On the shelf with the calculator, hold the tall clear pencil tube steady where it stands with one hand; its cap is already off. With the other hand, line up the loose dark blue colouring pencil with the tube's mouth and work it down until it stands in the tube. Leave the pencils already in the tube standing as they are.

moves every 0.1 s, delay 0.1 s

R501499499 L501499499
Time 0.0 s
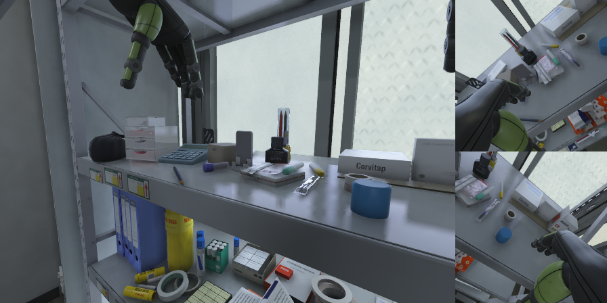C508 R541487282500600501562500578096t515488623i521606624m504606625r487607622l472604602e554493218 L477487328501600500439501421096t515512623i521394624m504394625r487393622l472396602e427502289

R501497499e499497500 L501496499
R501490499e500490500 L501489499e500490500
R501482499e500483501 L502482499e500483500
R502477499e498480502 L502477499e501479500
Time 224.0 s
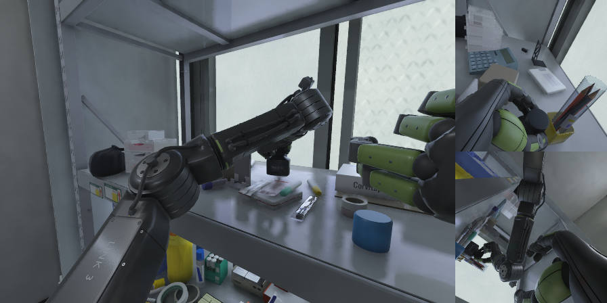C508 R543508296526490596404500526054t515512625i524581626m506582625r490540566l479539560e601514185 L535520398538558572588501452030t515480624i524434626m506434625r490457556l478458551e474526329

L499503499499500500500
hold
hold
hold
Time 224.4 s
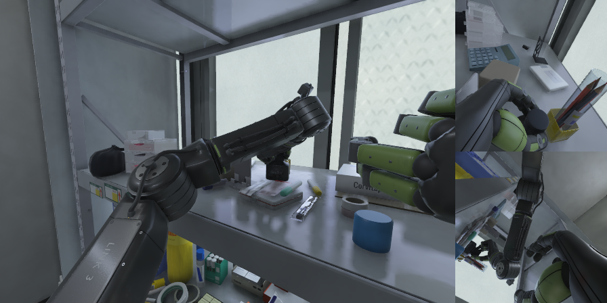C508 R543508296526490596404500526054t515512625i524581626m506582625r490540566l479539560e601514185 L535523398539559571588500452030t515480624i524434626m506434625r490457556l478458551e473527330

L499498498
hold
L498497499
hold
hold
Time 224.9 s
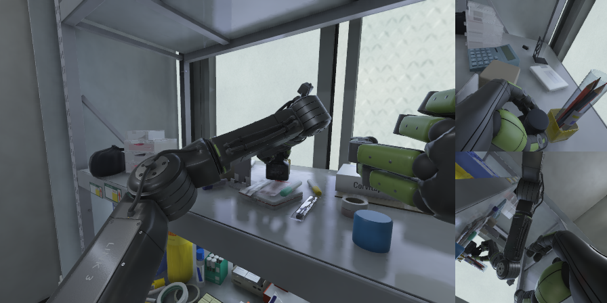C508 R543508296526490596404500526054t515512625i524581626m506582625r490540566l479539560e601514185 L535523398539559571588500452030t515480624i524434626m506434625r490457556l478458551e473527330

hold
L499500498
L499501498
L499502499
L499502499
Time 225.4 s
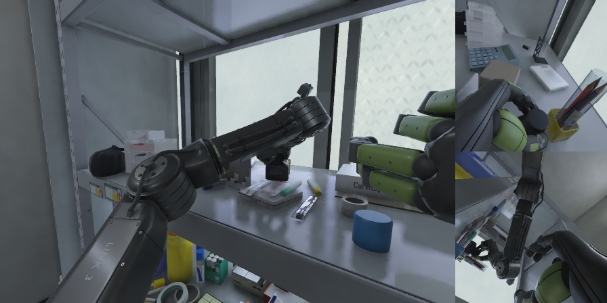C508 R543508296526490596404500526054t515512625i524581626m506582625r490540566l479539560e601514185 L535523398539559571588500452030t515480624i524434626m506434625r490457556l478458551e473527330

L499501499
L499501498
L499501498
hold
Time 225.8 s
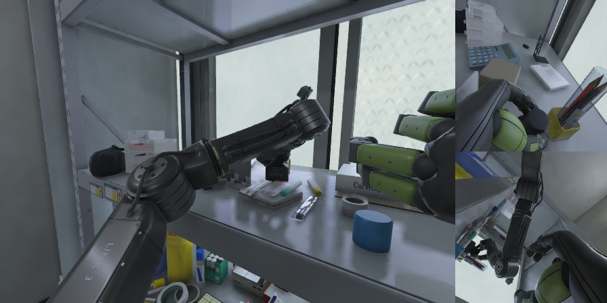C508 R543508296526490596404500526054t515512625i524581626m506582625r490540566l479539560e601514185 L535525398539559571588500452030t515480624i524434626m506434625r490457556l478458551e473528330

L498500499
L499501499t503485497
L499502499e500498499
L499498499e501500500
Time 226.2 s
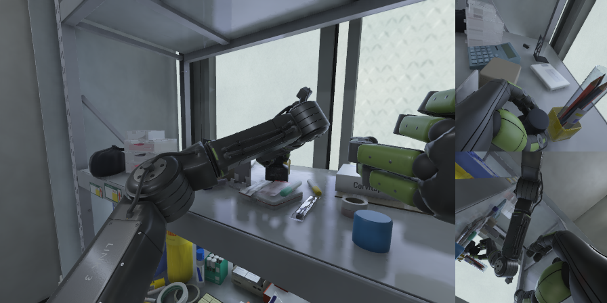C508 R543508296526490596404500526054t515512625i524581626m506582625r490540566l479539560e601514185 L535525398539559571588500452030t516480624i524435626m506435625r490457556l478458551e472528331

hold
hold
hold
Lt500485497
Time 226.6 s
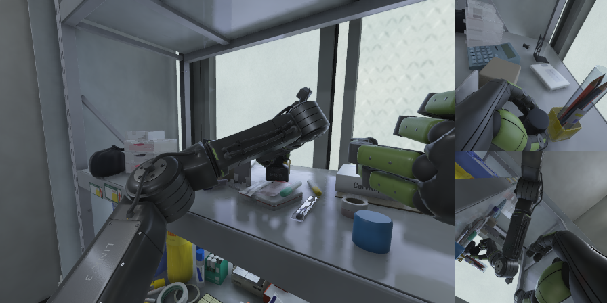C508 R543508296526490596404500526054t515512625i524581626m506582625r490540566l479539560e601514185 L535525398539559571588500452030t516480624i524434626m506435625r490457556l478458551e472528331

hold
L499499498t500490499i500505499m500504499
Lt501498500i500501500m500501500
Lt501501500i500498500m500499500
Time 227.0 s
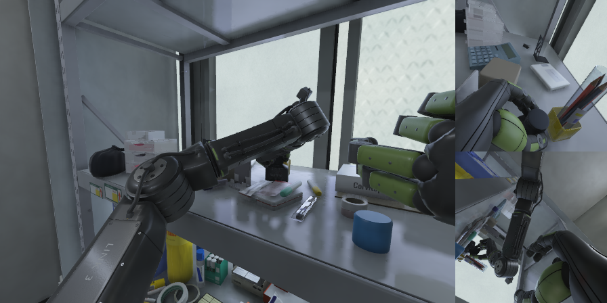C508 R543508296526490596404500526054t515512625i524581626m506582625r490540566l479539560e601514185 L535525398539559571588500452031t516480625i524434626m506434625r490457556l478458551e472528331

Lt501503500i500496500m500497500
Lt500506500i500491500m500491500r500500501l500501501
Lt500514500i500483500m500482500r500503503l501502503
Lt499509500m500485500r500502506l501502505
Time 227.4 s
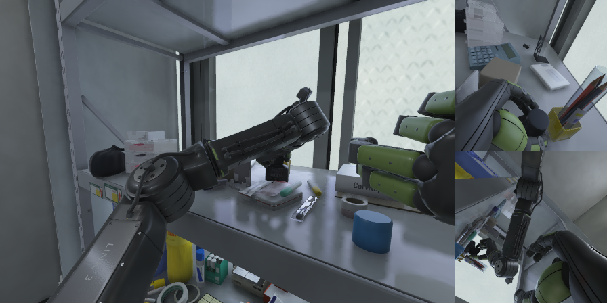C508 R543508296526490596404500526054t515512625i524581626m506582625r490540566l479539560e601514185 L535525398539559571588500452043t516485625i524427626m506427625r490457557l478458551e472528331

Lt499503500m500492500r500500505l500501503
Lr500500503
Lr500500502l500500502
L499498499r500500502
Lr500500502
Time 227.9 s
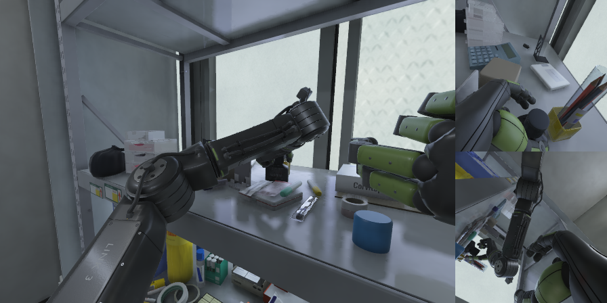C508 R543508296526490596404500526054t515512625i524581626m506582625r490540566l479539560e601514185 L535525398539559571588500452061t515491625i524416626m507416625r490459563l478460556e472528331

L500497499r500500502l500500502
hold
L499495498r500501501
L499487497501499499500r500501501
